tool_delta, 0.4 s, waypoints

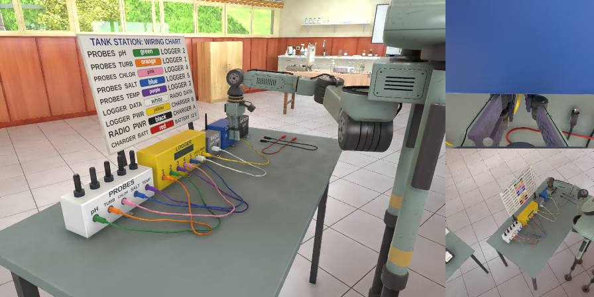R 54 385 1240, 0 100 0, 46 0 89, 11. Base. Camera 436, 0 34 94, 100 0 0

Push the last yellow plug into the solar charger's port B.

R500500500500500500513
